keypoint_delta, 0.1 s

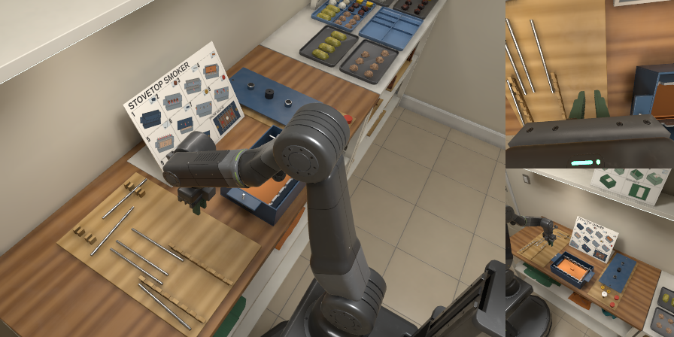R -83 924 660, 1 100 0, 54 -1 84, 17. Base. Camera 1036, 5 75 66, 100 -7 0

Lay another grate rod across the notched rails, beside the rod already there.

R460502464498499498498500498 B500500500
